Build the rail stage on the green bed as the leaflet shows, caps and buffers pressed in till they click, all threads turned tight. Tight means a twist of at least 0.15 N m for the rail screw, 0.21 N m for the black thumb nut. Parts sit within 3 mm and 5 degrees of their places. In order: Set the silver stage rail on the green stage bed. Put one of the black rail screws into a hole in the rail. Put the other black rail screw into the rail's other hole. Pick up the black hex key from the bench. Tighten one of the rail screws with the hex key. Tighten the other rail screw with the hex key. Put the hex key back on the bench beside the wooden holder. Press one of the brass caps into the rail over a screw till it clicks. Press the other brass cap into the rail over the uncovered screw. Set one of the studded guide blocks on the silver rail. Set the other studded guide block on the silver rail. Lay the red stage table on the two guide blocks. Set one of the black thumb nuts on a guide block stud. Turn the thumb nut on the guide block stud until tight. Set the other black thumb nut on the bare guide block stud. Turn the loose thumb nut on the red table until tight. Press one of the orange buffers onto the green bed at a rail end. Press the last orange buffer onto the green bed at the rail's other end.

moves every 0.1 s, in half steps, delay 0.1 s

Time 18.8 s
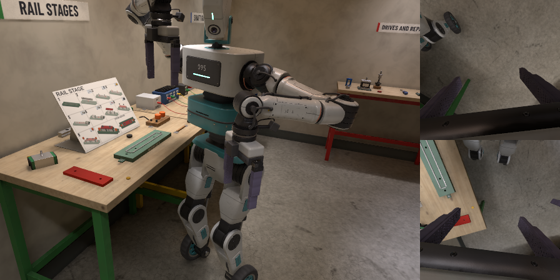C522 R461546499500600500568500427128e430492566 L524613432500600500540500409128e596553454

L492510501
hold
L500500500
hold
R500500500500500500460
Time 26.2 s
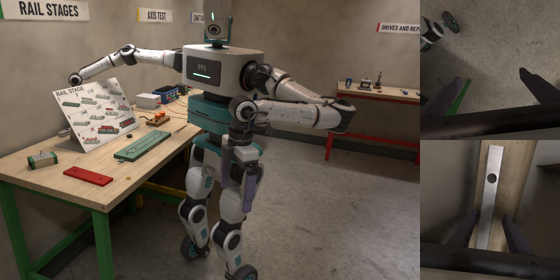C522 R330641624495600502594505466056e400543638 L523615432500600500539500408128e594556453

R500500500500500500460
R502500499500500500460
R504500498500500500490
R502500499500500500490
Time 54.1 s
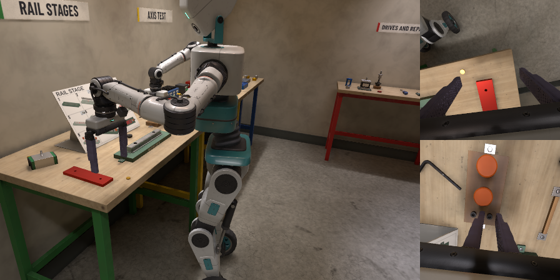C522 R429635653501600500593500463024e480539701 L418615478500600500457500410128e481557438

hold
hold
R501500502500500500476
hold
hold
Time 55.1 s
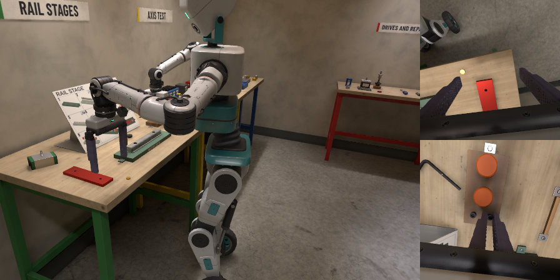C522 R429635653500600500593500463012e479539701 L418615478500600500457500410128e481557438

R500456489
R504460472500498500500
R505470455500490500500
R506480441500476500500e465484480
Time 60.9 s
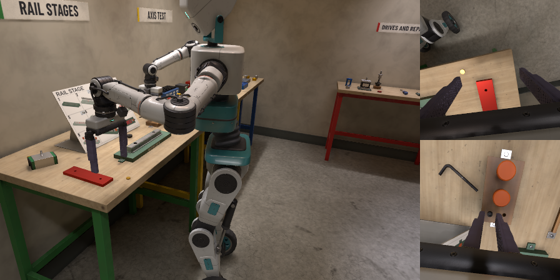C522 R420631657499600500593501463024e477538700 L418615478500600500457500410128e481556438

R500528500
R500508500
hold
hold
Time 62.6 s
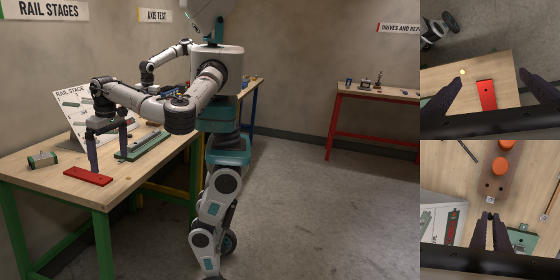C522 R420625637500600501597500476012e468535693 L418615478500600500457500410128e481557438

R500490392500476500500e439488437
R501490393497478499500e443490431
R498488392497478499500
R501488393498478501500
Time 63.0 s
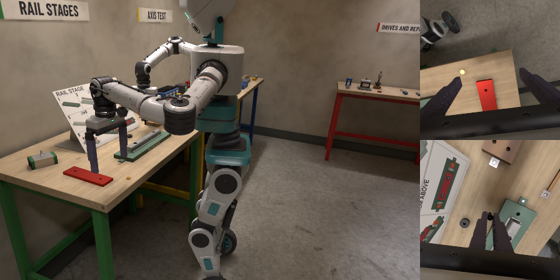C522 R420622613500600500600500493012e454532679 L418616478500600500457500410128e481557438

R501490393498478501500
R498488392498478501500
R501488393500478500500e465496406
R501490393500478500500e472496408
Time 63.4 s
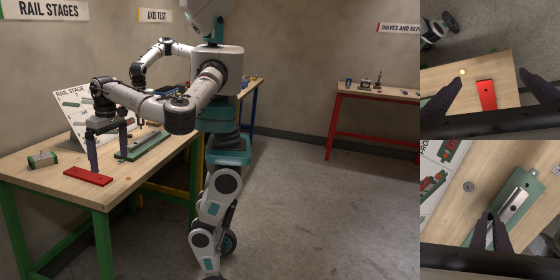C522 R420620589501600500599499511012e443532660 L418615478500600500457500410128e481557438

R498490392499476503500e478504407
R499492396498476501500e484508407
R501502415498482501500
R500512439498490501500
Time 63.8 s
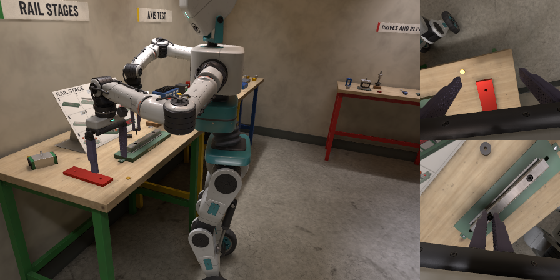C522 R420618566501600501596499528012e438532639 L418615478500600500457500410128e481557438

R498520470
R499518492498498501500
R500512500
hold
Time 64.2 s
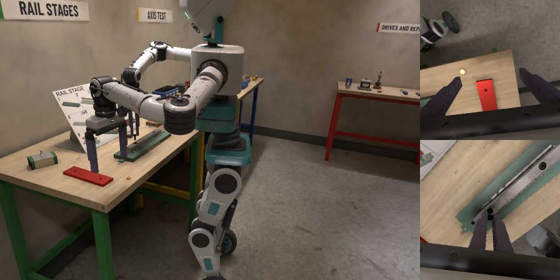C522 R420622560500600500595500531012e437536631 L418615478500600500457500410128e481556438

hold
hold
R499514503
R499526503
R498528501
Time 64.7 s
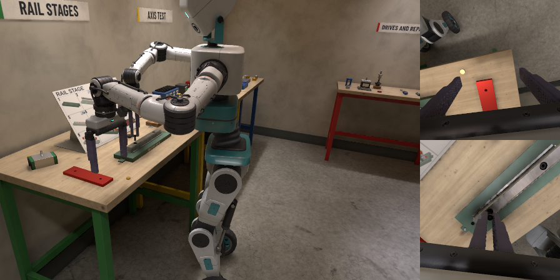C522 R420622560500600500595500531012e437537631 L418615478500600500457500410128e481556438

R500522500
R502518499
R500516500
R500510500
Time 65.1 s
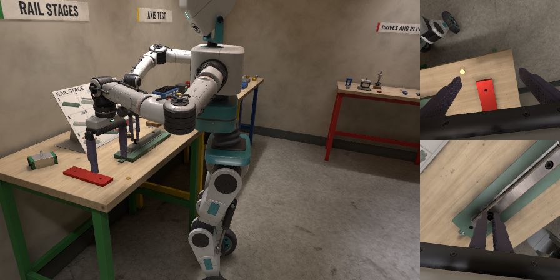C522 R420628560500600500595500531012e437540631 L418615478500600500457500410128e481556438

R500504500
hold
hold
R500504500
R500508500500500500510
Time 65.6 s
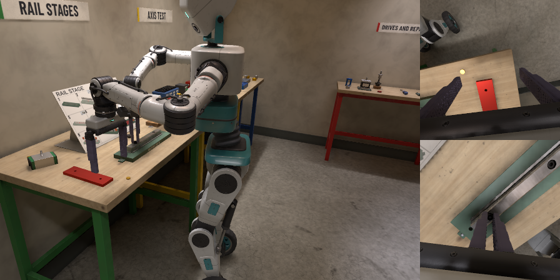C522 R420630560500600500595500531012e437541631 L418615478500600500457500410128e481556438

R500506500500500500508
hold
hold
R500496500 L500498504502504499460
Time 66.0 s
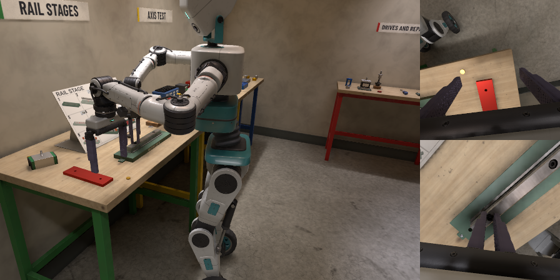C522 R420631560500600500595500531016e437541630 L418615478500600500457500410128e481556438

R499480509e500480506 L500490530509528501460
R498466525500500500497 L502482560516554502460
R496476558500496500500 L501478575519568503500
R495494587500494500500 L500476578519572505460
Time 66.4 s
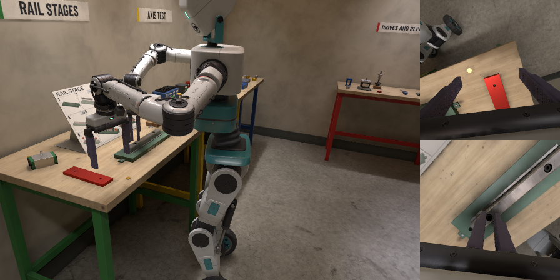C522 R420627563500600500595500531017e437538633 L418613484500600506438505421116e480558439

R493504603500492500500 L499474581521572509460
R492506605502492499500e520490587 L501474580522570510460
R495506606502492499500e526488587 L500476578521570515469
R495506606502492499500e532496591 L500476578522570517500
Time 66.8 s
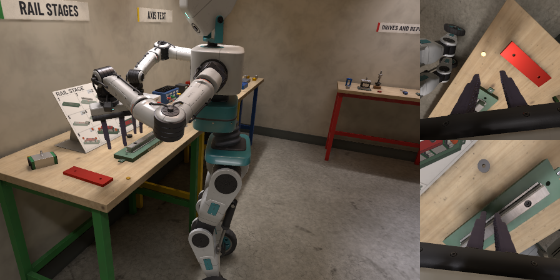C522 R418627584500600500593500536017e440536652 L419608502502598521406509467035e473564443

R493508607500494500500e536500585 L501474580523568518500
R493508607500494500500e543498582 L500474578523568523500
R493506607502492499500e547498576 L500474578524568525500
R494506604502492499500e549500570 L500474578524566527500
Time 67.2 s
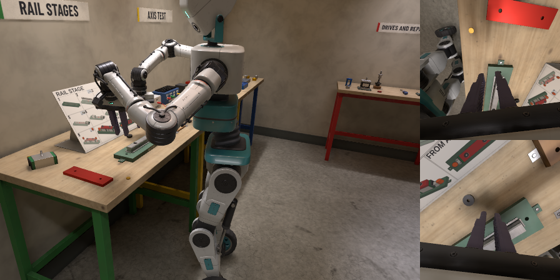C522 R417628608499600499591501541017e448535672 L419602519503593536402496520024e467569448

R493506607502492499500 L500474578524564531500
R493506607502492499500 L502474577523562534500
R495508606502494499500 L500474578524562536500
R495508606500494500500 L500474576524562537500
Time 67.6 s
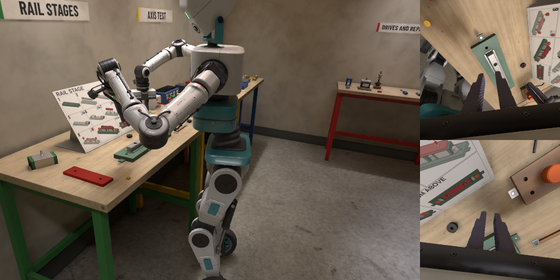C522 R416629632500600500588500547017e460536687 L419596537505586550427469561024e460575454

R493506607500492500500e553502543 L501474574525558539500
R492506605502492499500e547502534 L501474569524556542500
R492506605502492499500e542502528 L500480561525556544500
R493510603502492499500 L499484555522550543500
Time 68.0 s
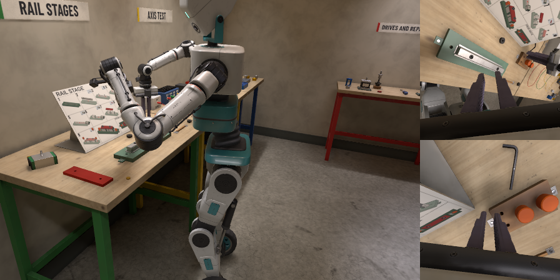C522 R415631655500600499585500552017e472538697 L420590553506577563474440576024e455580462

R494514583501494502500 L501494548516532528500
R496522558 L503504538507514512500
R497524529 L500514522
R499520509 L498518505
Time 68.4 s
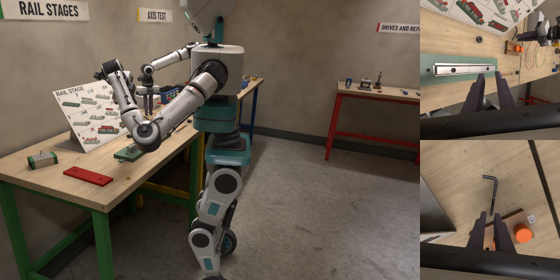C522 R414634674500600499583500555017e479540701 L420589564507571570507429570024e453585468

R500510500 L500512500
L502504499
hold
hold
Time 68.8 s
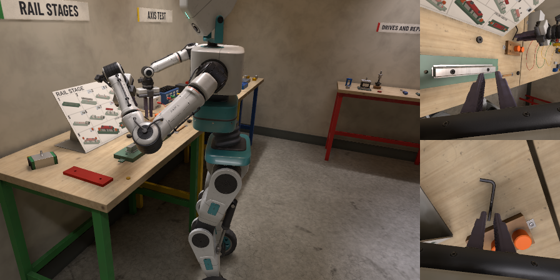C522 R414637675500600500583500555017e478541701 L420592564507571570507429570024e454586468

hold
hold
hold
R497500499
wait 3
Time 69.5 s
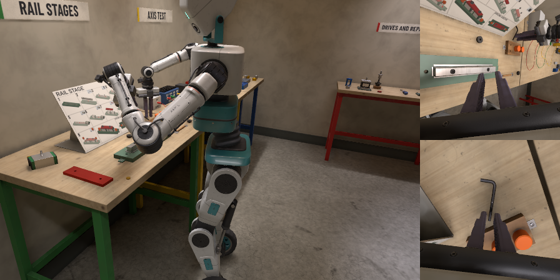C522 R413637675500600500583500555017e478541700 L420592564507571570507429570024e454586468

R501512502
R501524502
R502528499500498500500
R502526499
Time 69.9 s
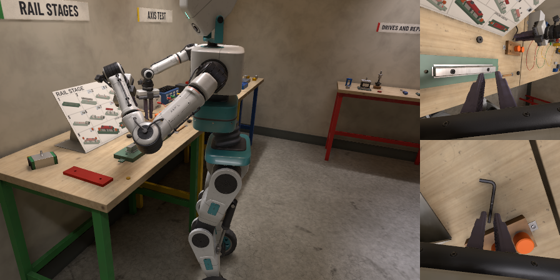C522 R413640675500600500583500556017e478542700 L420592564507571570507429570024e454586468

R500516500
hold
hold
R500504500500500500483
hold
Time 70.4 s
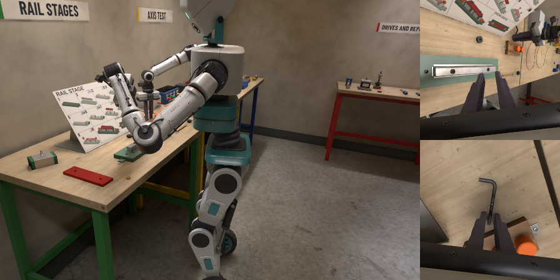C522 R414643675500600500583500556017e477543700 L420592564507571570507429570024e454586468

hold
hold
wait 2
R500500500
R500478500
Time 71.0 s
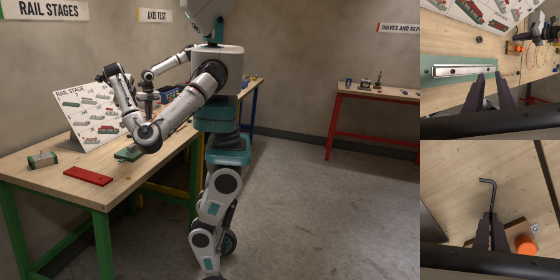C522 R414643675500600500583500556005e477543700 L420592564507571570507429570024e454586468

R500454496
R504440472e508472503
R507440449e496468495
R509454433
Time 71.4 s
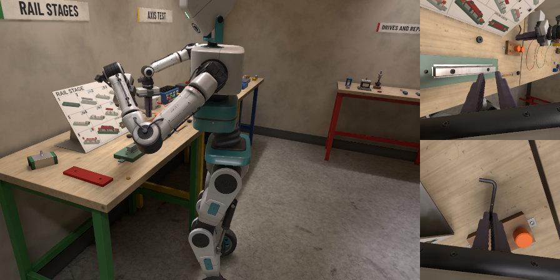C522 R414634672499600500583501556005e479540701 L420591564507571570507429570024e454585468

R508468427499506498500
R506478437493530499500
R505486450487558499500 L500500500
R504488457484572498500
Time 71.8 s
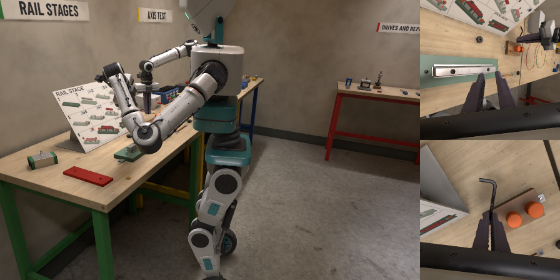C522 R415626658500600499588501547005e475536698 L420592564507571570507429570024e453586468

R503486455482576494500e500496500
R503486451482578493500e503492501
R504484448483578490500
R506484448484576487500
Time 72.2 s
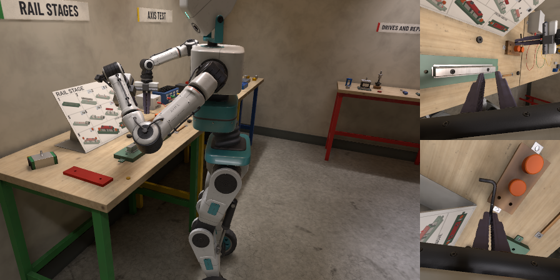C522 R416623648499599486600500492005e476536699 L420591564507571570507429570024e454586468

R503482446483576485500
R504482442482576484500e494494496
R505480439481576482500e493488494
R505480439482576477500
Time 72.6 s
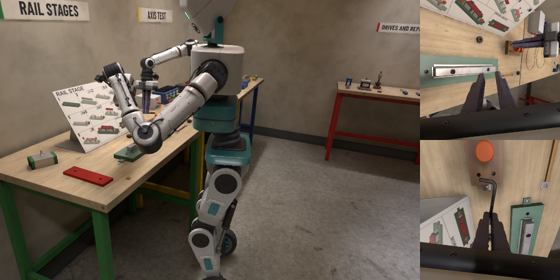C522 R417620635498597474578486439005e475535698 L420591564507571570507429570024e454586468

R506480441481574475500
R504480442480572474500
R504480442482572473500
R505480439480572469500e490488491
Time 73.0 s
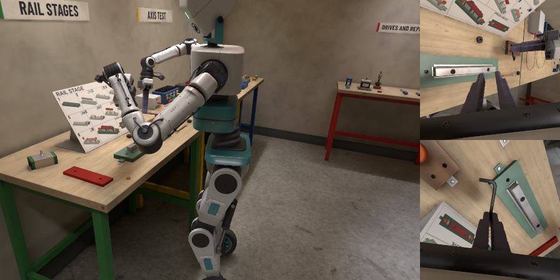C522 R418615622497593463529465411005e474534697 L420592564507571570507429570024e454586468

R505478439480572467500
R506478441481570465500
R506478441480568463500
R504478442479566461500
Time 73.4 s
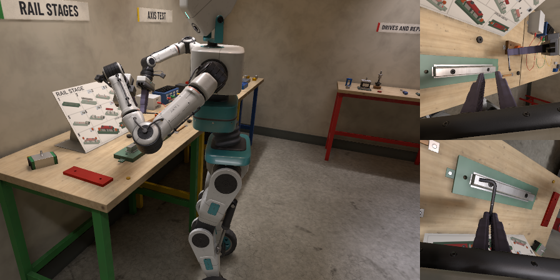C522 R419611609495587452470453417005e471532695 L420592564507571570507429570024e454586468

R504480442481566460500e486486487
R504480444480564458500e484482483
R506480443479562455500
R504482448478562453500
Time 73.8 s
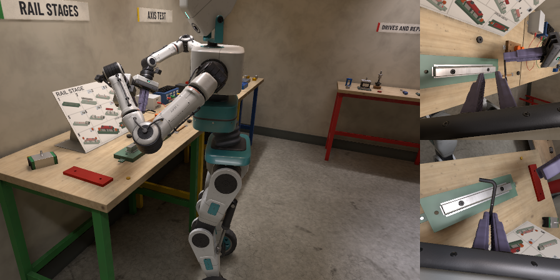C522 R420606596494581442422460452005e468529692 L420592564507571570507429570024e454586468

R505484455480560452500
R504488459481554454500
R503492462482546458500
R501508467489528474500
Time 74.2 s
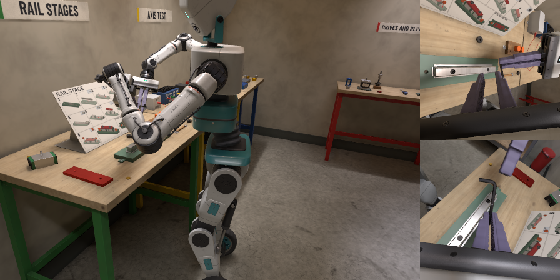C522 R421603585493573432401488497005e465528690 L420592564507571570507429570024e454586468

R502522473
R502526484
R500520496500500500500
R500510500
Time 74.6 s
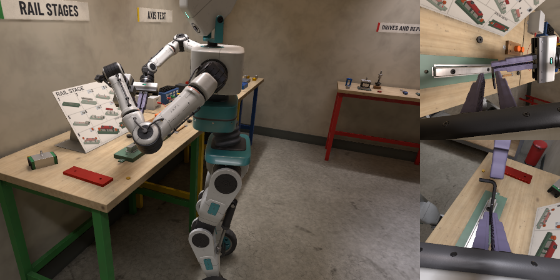C522 R421606579493571430400500510005e461529686 L420592564507571570507429570024e454586468

hold
hold
hold
R501500502 L501512513
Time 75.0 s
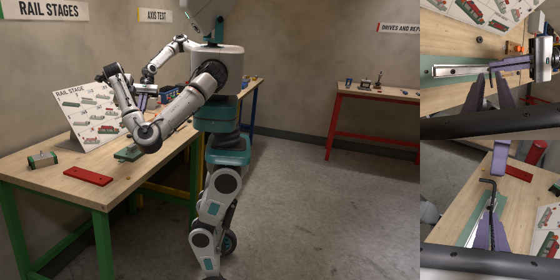C522 R421607579493571430400500510005e461529686 L420592564507571570507429570024e454586468

L501524523
L502528530
L504528529
L504528529
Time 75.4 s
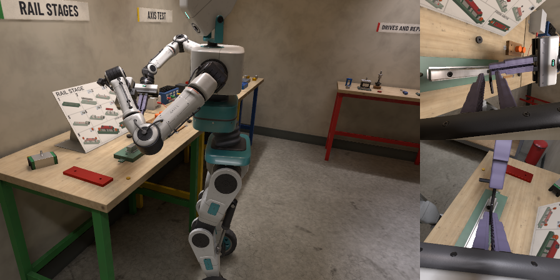C522 R421607579493571430400500510005e461529686 L420597569507571570507429570024e453588470

L503526527
L500516515
L500504504
hold
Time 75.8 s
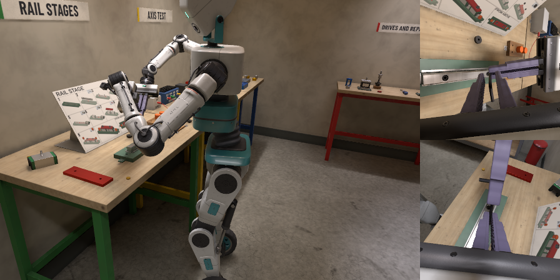C522 R421607579493571430400500510005e461529686 L421601574507571570507429570024e453591473

L502500499500500500476
hold
L500500500
hold
hold
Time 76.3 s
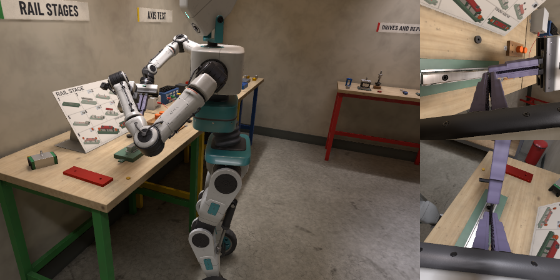C522 R421607579493571430400500510005e461529686 L421601574507571570507429570006e454591473

hold
hold
hold
R500500500500500500523
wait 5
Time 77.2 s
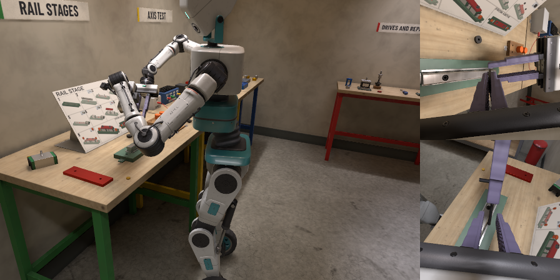C522 R421607579493571430400500510028e461529686 L421601574507571570507429570006e454591473

R500490511
R503472527e526486521
R504464546503500501500
R505470559504500500500
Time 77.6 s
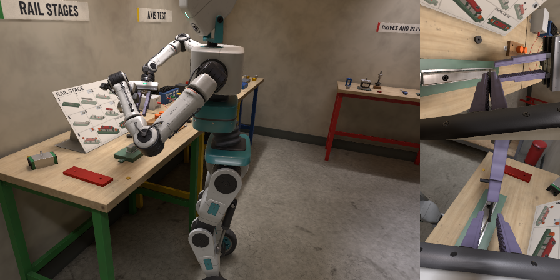C522 R422603583493571430401500510028e464528688 L421601574507571570507429570006e454591473

R507484573512500497500
R507502593523500497500
R508512605527500497500 L503498507
R510516611529500496500e547502528 L511494521
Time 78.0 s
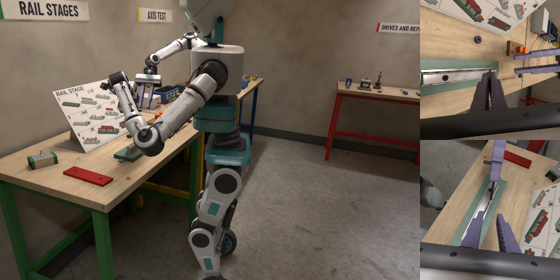C522 R423601602493579439401500510028e474526696 L421601574507571570507429570006e454591473

R509516613529500496500 L514496527495486489500
R507514614527500497500e542516523 L510500518486464467500
R509514613527498497500 L507504510481448454500
R509516613527500497500 L504504509478442453500
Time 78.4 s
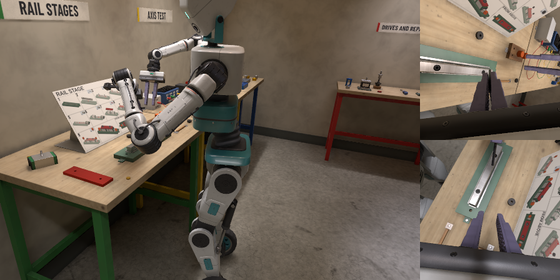C522 R425604626495589455401500510028e485528702 L423601578507574566483435574006e451590477

R507514614527500497500e535518516 L507504510478440453500
R507514614529500496500 L507506510479438455500
R508514616529500496500 L507506512479436457500
R509512613527500497500 L507506512478434459500
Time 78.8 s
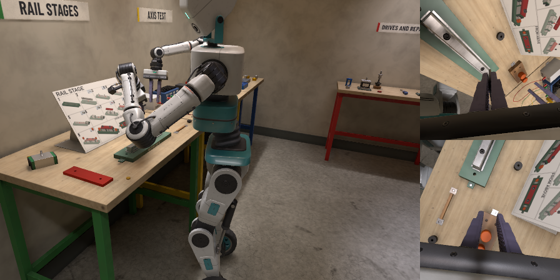C522 R427607651497596474401500510028e493532705 L424602581506583556431462562006e445589484

R509512613529500496500 L508506514479432461500e476484536
R509514613532500498500 L509506516480432463500e474474531
R507516599527500497500e515514505 L511506515479430465500e469464524
R505522574516500497500 L511506515480430469500e469460524
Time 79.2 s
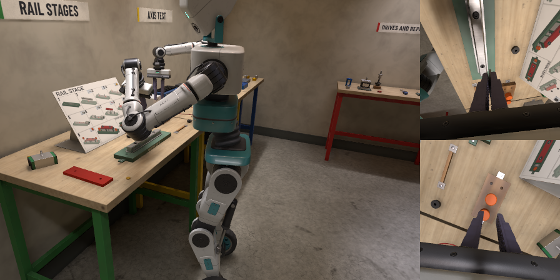C522 R430610676499600494401500510028e499534707 L426603584504589545402494521006e439585492

R502524545508500499500 L510504518481428471500e471458523
R501522517 L510504518481426471500e472456525
R502516504 L511506515483426475500e474454531
R500508500 L508506514482426477500e478460531
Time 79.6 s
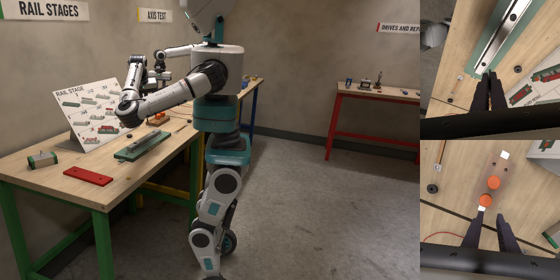C522 R431615684500600500401500510028e501536708 L429604588503595532407514466006e433576498

L508504514483426479500e479456533
L510504513481424482500e481454536
L507504512483422485500e485458537
L507504512484424487500e488460538
